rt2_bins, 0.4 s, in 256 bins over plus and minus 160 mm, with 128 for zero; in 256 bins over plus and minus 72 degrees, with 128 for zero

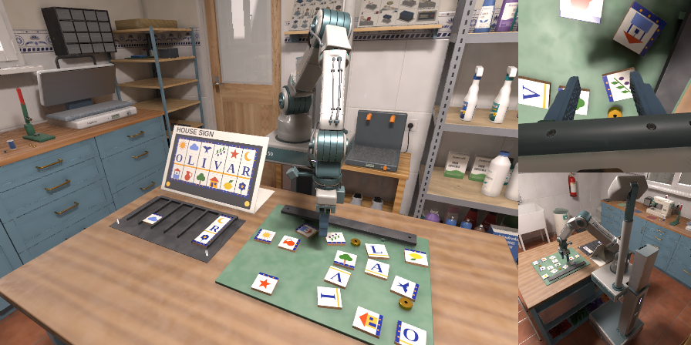R 526 269 76, 0 0 -100, -96 -28 0, 57. Base. Camera 1148 423 531, -79 -44 -43, -47 88 -3

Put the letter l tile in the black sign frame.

0 110 208 126 128 127 133 123 128 128 128
